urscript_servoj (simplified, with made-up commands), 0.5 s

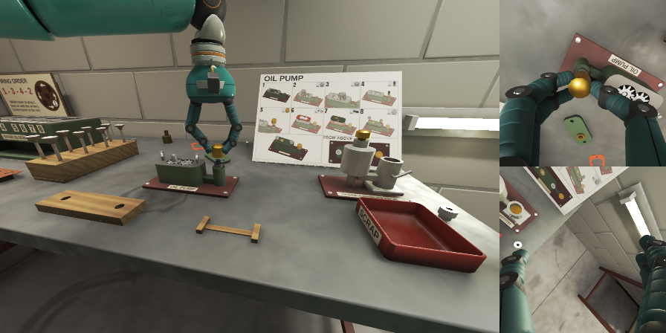R joints 61 97 -11 118 -99 96 -92, 474 -409 1134, 53 -20 -82, 52 -70 50, 126, tips 0 -75 146, 12 74 147, -12 74 147. L joints 93 36 -58 80 -100 100 162, 545 65 921, 0 0 -100, -20 98 0, 16, tips 0 16 145, 12 -18 146, -12 -18 146. Torso joints 445. Base. Camera 197 -2 1020, 92 -1 -39, -2 -100 0
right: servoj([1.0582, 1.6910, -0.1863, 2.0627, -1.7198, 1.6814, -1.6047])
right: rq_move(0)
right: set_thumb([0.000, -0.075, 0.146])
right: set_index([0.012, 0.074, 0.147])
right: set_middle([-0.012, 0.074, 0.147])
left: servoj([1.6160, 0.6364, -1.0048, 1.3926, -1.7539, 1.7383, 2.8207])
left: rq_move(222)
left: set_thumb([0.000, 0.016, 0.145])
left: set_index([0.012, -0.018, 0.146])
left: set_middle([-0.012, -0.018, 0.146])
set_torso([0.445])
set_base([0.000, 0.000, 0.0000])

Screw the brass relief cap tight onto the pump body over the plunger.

left: servoj([1.5703, 0.6503, -0.9784, 1.3909, -1.7369, 1.7007, 2.8931])
left: rq_move(251)
left: set_thumb([0.000, -0.004, 0.136])
left: set_index([0.012, -0.001, 0.140])
left: set_middle([-0.012, -0.002, 0.140])
